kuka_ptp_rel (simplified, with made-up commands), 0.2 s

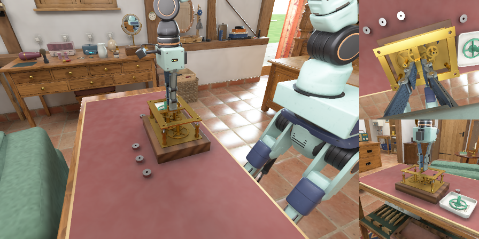R joints 14 29 -4 100 2 51 -19, 503 -147 151, -1 0 -100, 1 -100 0, 15. Torso joints 374. Base. Camera 673 398 428, -29 -81 -52, -94 35 -1

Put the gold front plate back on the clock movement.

PTP_REL {A1 -0.02, A2 0.42, A3 0.03, A4 0.33, A5 0.03, A6 -0.72, A7 0.01}
GRIP(7.2)
